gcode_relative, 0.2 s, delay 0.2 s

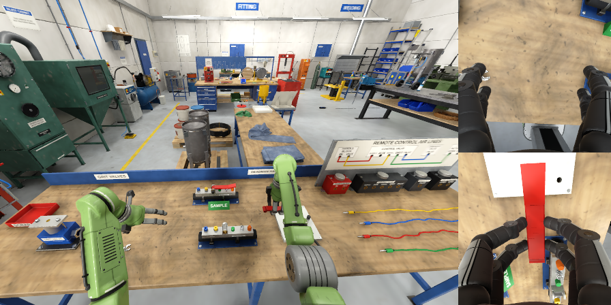R 571 -240 139, 1 -1 -100, -100 3 -1, 19, tips 19 -16 146, 18 19 146, -18 20 146, -18 -15 146. L 516 313 158, 38 -9 -92, 11 -98 14, 126, tips 18 74 147, 18 -74 147, -18 -74 147, -18 74 147. Base. Camera 123 -5 736, 84 -5 -54, -6 -100 0

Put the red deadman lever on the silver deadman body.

T1 G91 G1 X-15.7 Y51.2 Z2.8 A0.2 B0.0 C0.5 S3.7
